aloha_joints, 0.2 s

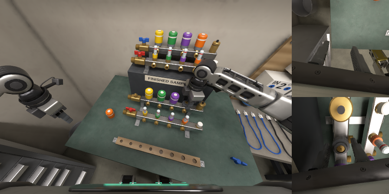R joints 53 47 -60 106 67 -97 142, 424 -217 913, 0 0 -100, -100 2 0, 47. L joints 94 86 -106 126 83 -80 15, 318 352 953, 0 0 -100, -42 -91 0, 51. Torso joints 462. Base. Head 0 50. Camera 117 0 1331, 64 0 -77, 0 -100 0
[1.647, 1.509, -1.856, 2.193, 1.453, -1.399, 0.257, 0.46, 0.926, 0.819, -1.055, 1.846, 1.162, -1.692, 2.475, 0.43, 0.462, 0.000, 0.000, 0.000, 0.000, 0.874]

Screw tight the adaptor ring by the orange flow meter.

[1.645, 1.509, -1.857, 2.193, 1.451, -1.396, 0.258, 0.46, 0.975, 0.835, -1.122, 1.846, 1.189, -1.657, 2.045, 0.43, 0.463, 0.000, 0.000, 0.000, -0.001, 0.871]
